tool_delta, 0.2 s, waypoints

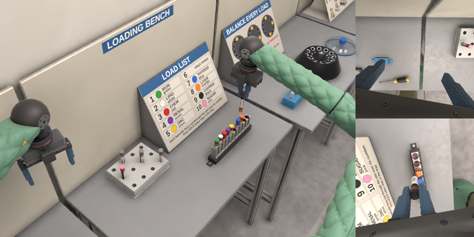R 259 913 1075, 0 100 0, 77 0 -64, 17. L -354 813 625, 0 100 0, 80 0 60, 110. Camera 1142, 0 70 72, 100 0 0

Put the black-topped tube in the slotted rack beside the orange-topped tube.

R519510507499500501491 L500500500
